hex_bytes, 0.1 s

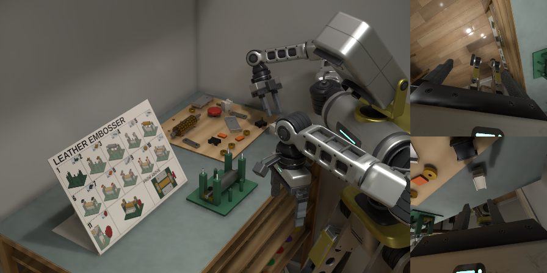R 249 944 1758, 31 82 -48, 83 0 55, 39. L 185 781 993, 0 100 0, -32 0 95, 110. Base. Camera 1045, 0 51 86, 100 1 0

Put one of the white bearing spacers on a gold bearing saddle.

83582E838800800800A53800800800800800800000800800800
